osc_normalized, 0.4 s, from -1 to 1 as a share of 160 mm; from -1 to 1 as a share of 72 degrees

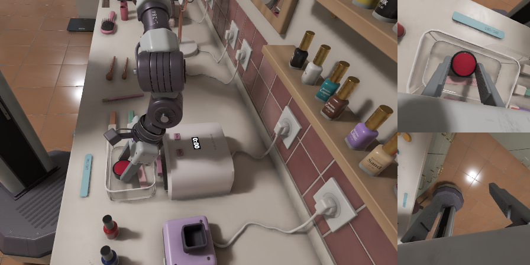R 521 -420 277, 0 0 -100, 0 -100 0, 104. L 514 74 30, -31 -36 -88, -76 64 1, 50. Camera 822 -144 570, -31 60 -73, 82 56 11

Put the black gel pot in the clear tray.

[0.000, 0.000, 0.000, 0.000, 0.000, 0.000, -1.00, -0.004, 0.003, -0.055, -0.002, -0.005, 0.000, -0.15]
